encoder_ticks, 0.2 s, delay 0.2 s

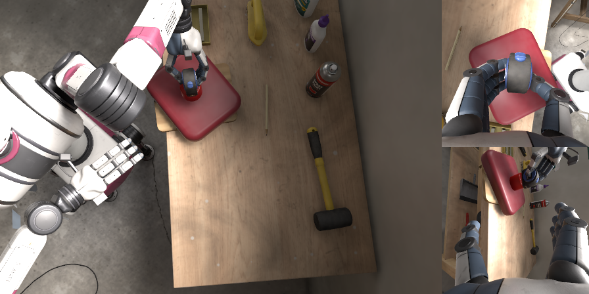R joints 137 25 86 135 -123 -24 76, 395 162 176, 6 91 -41, 31 37 88, 126, tips 0 -75 145, 23 74 147, 0 74 147, -23 74 147. L joints 160 -3 -94 128 61 -100 -67, 371 446 149, 45 -36 -82, -63 -78 0, 27, tips 0 27 145, 23 -18 146, 0 -18 147, -23 -19 146. Torso joints 91. Camera 654 243 1009, -10 12 -99, 76 65 0
3612,2333,3027,3581,653,1776,2912,126,0,-75,145,23,74,147,0,74,147,-23,74,147,3869,2009,983,3499,2740,908,1285,27,0,27,145,23,-18,146,0,-18,147,-23,-19,146,91

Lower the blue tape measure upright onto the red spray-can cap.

3612,2333,3027,3581,652,1776,2912,126,0,-75,146,23,74,147,0,74,147,-23,74,147,3869,2009,984,3499,2740,908,1285,35,0,31,145,23,-23,147,0,-23,147,-23,-23,147,91
